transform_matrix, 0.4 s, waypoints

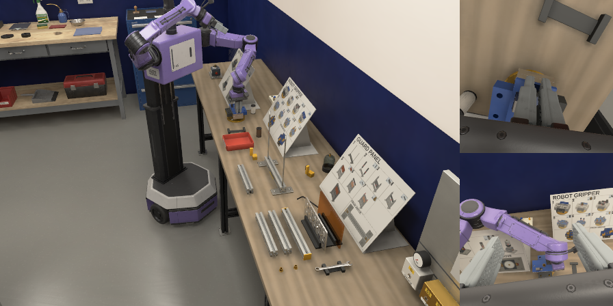R 388 48 560, 47 67 -57, 82 -57 0, 94. L 462 87 86, 0 -1 -100, -55 -83 1, 9. Base. Camera 1741 -1558 1138, -53 65 -54, 78 63 -2
right matrix: 0.330 0.819 0.469 0.388 0.468 -0.574 0.672 0.048 0.820 -0.002 -0.573 0.560; gripper: 0.094
left matrix: 0.833 -0.553 -0.005 0.462 -0.553 -0.833 -0.006 0.087 -0.001 0.008 -1.000 0.086; gripper: 0.009
base: 0.000 0.000 0.000

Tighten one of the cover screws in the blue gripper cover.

right matrix: 0.334 0.815 0.474 0.389 0.466 -0.579 0.669 0.049 0.820 -0.003 -0.573 0.560
left matrix: -0.105 -0.994 -0.002 0.453 -0.994 0.105 0.004 0.083 -0.004 0.003 -1.000 0.086; gripper: 0.000
base: 0.001 0.000 0.000
